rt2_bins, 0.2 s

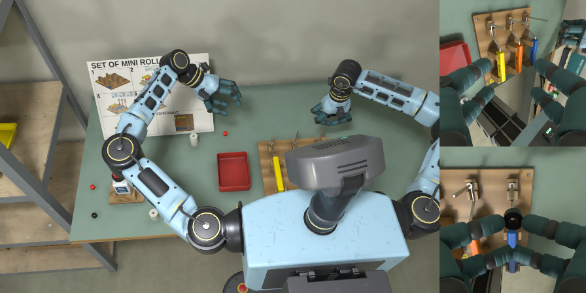R 487 -177 1011, 0 -1 -100, 0 -100 1, 13, tips 19 -14 109, 19 15 108, -19 6 108, -19 -6 108. L 512 148 1110, -14 -70 -70, -1 -70 71, 44, tips 19 30 131, 19 -30 131, -19 -30 131, -19 30 131. Base. Camera -213 211 1992, 54 -2 -84, -7 -100 -2

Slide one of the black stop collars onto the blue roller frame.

0 127 128 121 128 128 128 255 128 128 128 128 128 128 128 128 128 128 128 128 128 128 128 128 128 128 154 128 128 128 128 128 128 128 128 128 128 128 128 128 128 128
